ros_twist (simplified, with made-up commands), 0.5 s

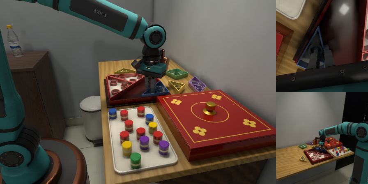R 613 70 30, 0 0 -100, -79 61 0, 13. Camera 499 -579 366, 8 88 -46, 100 -10 0

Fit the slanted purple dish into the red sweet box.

twist: {linear: {x: 0.000, y: 0.001, z: 0.019}, angular: {x: 0.00, y: 0.00, z: 0.00}}
gripper: {position: 0.028}
